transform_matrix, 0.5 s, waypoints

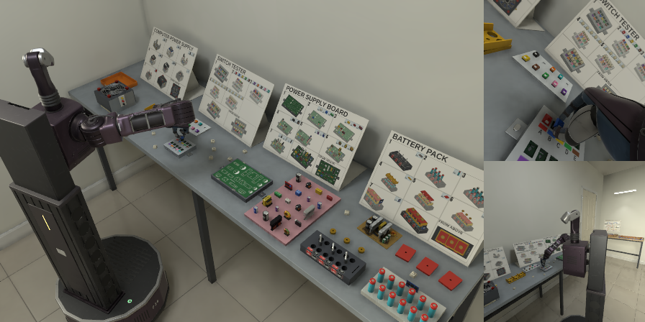R 472 -216 42, 0 0 -100, 93 -37 0, 5, tips 13 25 104, 13 50 105, 5 37 60, -8 34 53, -18 33 48. Base. Camera -810 -1262 1210, 67 39 -64, 46 -89 -6
matrix: 0.367 0.930 -0.001 0.472 0.930 -0.367 -0.002 -0.216 -0.002 -0.001 -1.000 0.042; gripper: 0.005; thumb: 0.013 0.025 0.104; index: 0.013 0.050 0.105; middle: 0.005 0.037 0.060; ring: -0.008 0.034 0.053; little: -0.018 0.033 0.048
base: 0.000 0.000 0.000

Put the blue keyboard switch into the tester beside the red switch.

matrix: 0.368 0.930 -0.001 0.472 0.930 -0.368 -0.001 -0.216 -0.002 0.000 -1.000 0.033; gripper: 0.003; thumb: 0.013 0.027 0.104; index: 0.013 0.047 0.105; middle: 0.005 0.037 0.059; little: -0.017 0.033 0.048
